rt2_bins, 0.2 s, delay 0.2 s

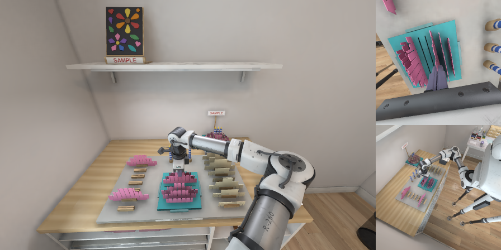R 689 20 102, 0 -1 -100, 100 -1 0, 0. Base. Camera 261 -3 620, 87 -3 -49, -4 -100 0

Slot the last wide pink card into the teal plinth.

0 128 128 128 128 128 128 226 128 128 128
